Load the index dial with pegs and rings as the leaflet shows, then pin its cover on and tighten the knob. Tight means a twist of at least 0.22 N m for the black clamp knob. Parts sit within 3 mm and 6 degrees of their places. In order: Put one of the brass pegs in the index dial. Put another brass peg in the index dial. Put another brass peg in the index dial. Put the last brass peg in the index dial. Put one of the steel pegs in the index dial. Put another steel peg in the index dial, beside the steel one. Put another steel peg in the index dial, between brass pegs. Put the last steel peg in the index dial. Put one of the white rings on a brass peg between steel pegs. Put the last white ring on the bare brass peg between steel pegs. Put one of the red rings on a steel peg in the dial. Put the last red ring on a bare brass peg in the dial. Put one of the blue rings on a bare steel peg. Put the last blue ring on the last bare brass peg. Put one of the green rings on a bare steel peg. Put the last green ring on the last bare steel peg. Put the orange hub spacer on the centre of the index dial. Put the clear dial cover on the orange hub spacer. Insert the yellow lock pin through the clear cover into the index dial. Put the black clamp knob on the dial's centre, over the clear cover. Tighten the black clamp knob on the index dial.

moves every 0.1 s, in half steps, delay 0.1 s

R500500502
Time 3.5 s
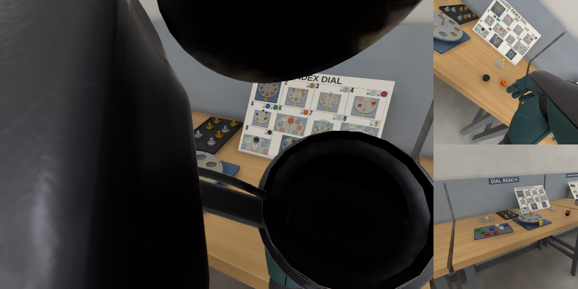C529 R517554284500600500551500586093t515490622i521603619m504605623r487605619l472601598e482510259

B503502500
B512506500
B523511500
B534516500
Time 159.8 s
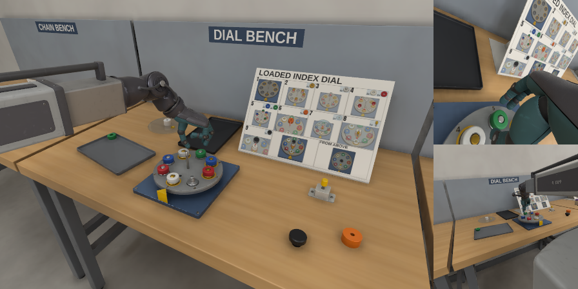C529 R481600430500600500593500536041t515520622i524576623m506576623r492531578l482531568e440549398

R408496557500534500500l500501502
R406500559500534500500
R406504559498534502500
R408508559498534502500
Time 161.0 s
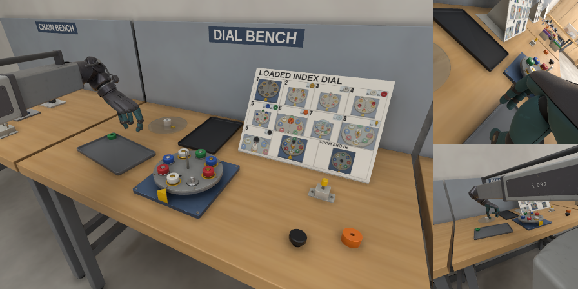C529 R420602467501600500591499459042t515519622i524576623m506576623r492531578l482532570e388551450

R410520558500534502500
R415522554500532502500
R432524544500526504500
R458528527500516504500
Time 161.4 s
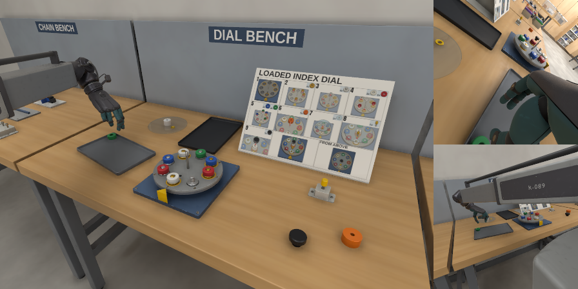C529 R402606478501600500580499440042t515519622i524576623m506576623r492531578l482532570e374555469

R482524514
R496512503500502502500
R500502500
hold
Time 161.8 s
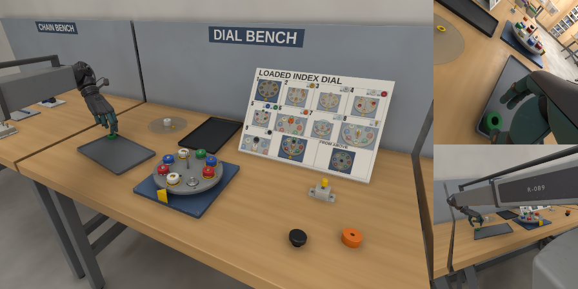C529 R394611483500600500573500432042t515519622i524576623m506576623r492531578l482532570e370559474

hold
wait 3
R504498498
hold
hold
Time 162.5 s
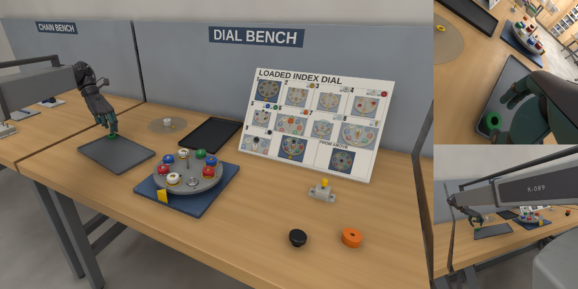C529 R394611483500600500573500431042t515519622i524576623m506576623r492531578l482532570e370559474

R502500500
R502502500
R502508498
R502516496
R502520496
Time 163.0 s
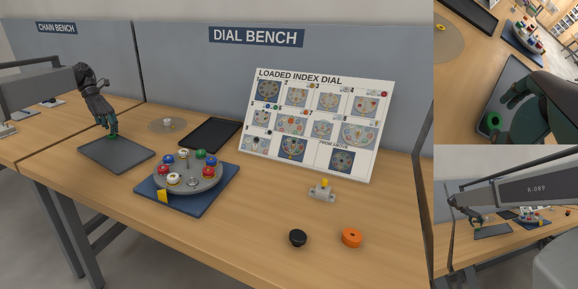C529 R394612483500600500573500431042t515519622i524576623m506576623r492531578l482532570e371559474

R502520498
R502518498
R502514498
R507506495
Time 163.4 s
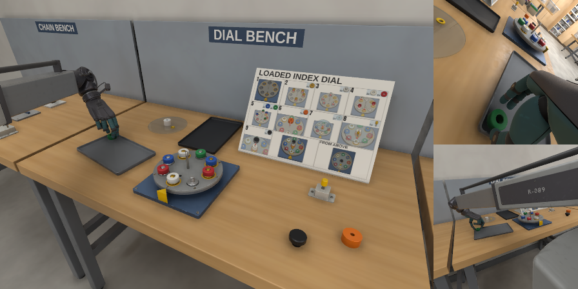C529 R394616482500600500573500431042t515519622i524576623m506576623r492531578l482532570e371563474

R513500490
R516498486
R514500488
R507504495
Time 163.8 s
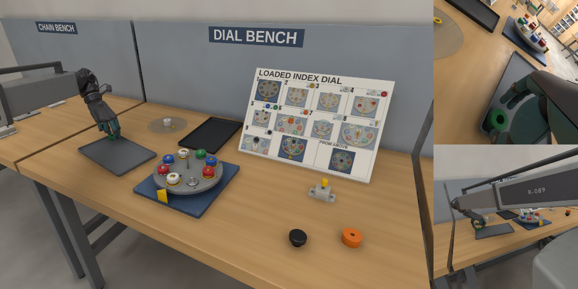C529 R396617480500600500573500432042t515519622i524576623m506576623r492531578l482532570e372564472

R500508502
R498512504
R498514504t500501500i500496500m500498500
R500514502t500503501i500493500m500495500
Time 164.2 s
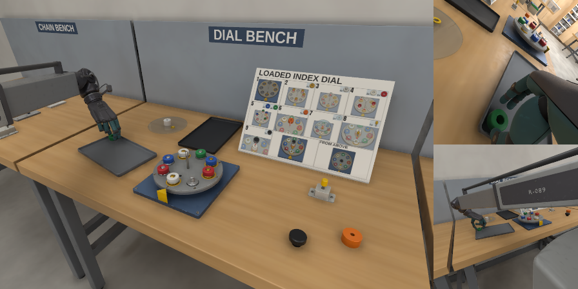C529 R397617480500600501573501431041t515520621i524576623m506576623r492531578l482532570e373564471

Rm500495500
Rt500502501i500496500m500495500
Rt500503501
hold
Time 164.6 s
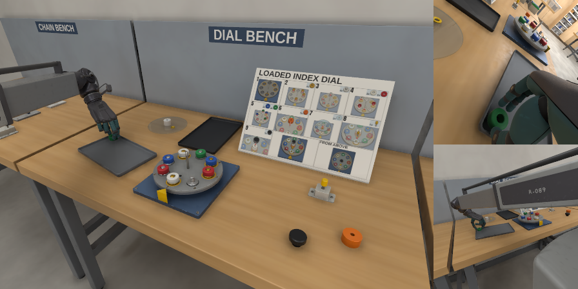C529 R396617480499600501573501431033t515521621i524570623m506571623r492531578l482532570e373564471

hold
Rt500504500
Rt500501500i500499500m500499500
Rt500505499i500497499m500497499r500499498l501500499
R502512500t501507499i500496499m500496499r500499496l501499496
R502496500
R504476500r500499496l501499496
R502462500i499497500m500498500r500499496l501500496
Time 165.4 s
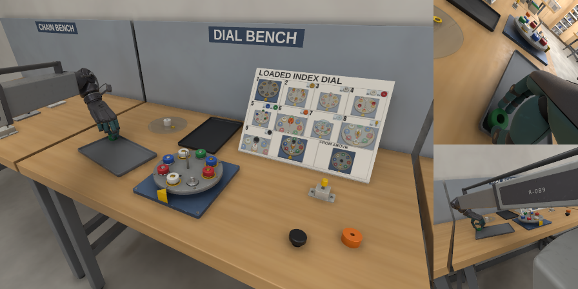C529 R396616480499600501573501432026t515525621i524566622m506566622r492530575l482531567e373563471

R502462500t499499501i500504501m500504501r500501503l500500504
R502478500r500501503l500500504
Rt499498501l500500504
Rr499501502l500501502
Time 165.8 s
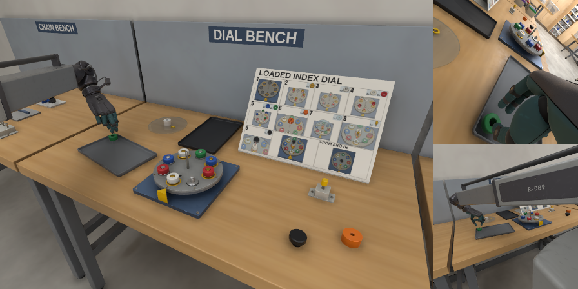C529 R397610480500600500573500431024t515528621i523566623m506566623r492530575l483531566e373558472

hold
Rl500501502
hold
R504500500500502500500t500498500i500502500m500502500
R506504503500506500500t500494500i500506500m500506500
R510508503500510500500t500493500i500507500m500507500
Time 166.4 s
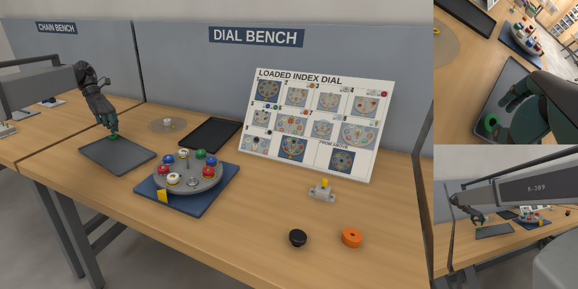C529 R397610480500600500572500431028t515526622i524569623m506569623r491532579l482532570e373558472

R513512506500512500500
R513516506500514500500
R512518503500512500500
R508516503500508500500
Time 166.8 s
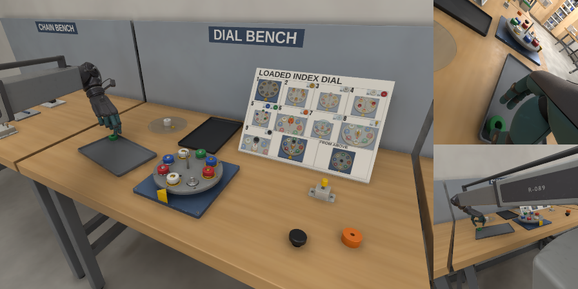C529 R399612481500600500566500425042t515519622i524576623m506576623r491532579l482532570e376560475

R506514501
R504514500
R502512500
R502508500
